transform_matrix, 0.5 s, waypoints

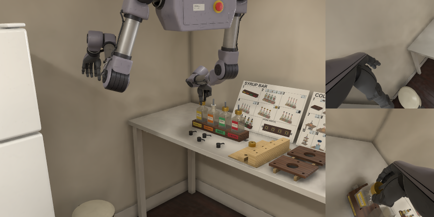R 443 -309 163, 0 0 -100, 72 -69 0, 32, tips 15 22 125, 22 69 125, 5 70 126, -11 40 66, -27 38 59. L 430 331 396, 0 0 -100, -100 0 0, 96, tips 15 12 123, 26 -105 124, 5 -106 125, -16 -106 122, -40 -102 103. Base. Camera -1183 706 703, 87 -40 -29, -43 -90 -4
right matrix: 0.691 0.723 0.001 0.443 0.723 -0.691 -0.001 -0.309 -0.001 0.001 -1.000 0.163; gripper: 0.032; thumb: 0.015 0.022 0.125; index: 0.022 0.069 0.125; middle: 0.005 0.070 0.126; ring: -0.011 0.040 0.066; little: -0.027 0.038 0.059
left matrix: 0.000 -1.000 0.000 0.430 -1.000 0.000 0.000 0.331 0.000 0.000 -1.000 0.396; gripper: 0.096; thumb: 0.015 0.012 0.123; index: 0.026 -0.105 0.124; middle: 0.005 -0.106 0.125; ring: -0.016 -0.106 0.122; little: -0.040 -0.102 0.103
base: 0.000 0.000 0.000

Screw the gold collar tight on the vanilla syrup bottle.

right matrix: 0.965 0.262 0.002 0.443 0.262 -0.965 0.001 -0.309 0.002 0.000 -1.000 0.162; gripper: 0.014; thumb: 0.019 0.058 0.111; index: 0.021 0.052 0.120; middle: 0.005 0.052 0.118; ring: -0.011 0.040 0.061; little: -0.027 0.038 0.056
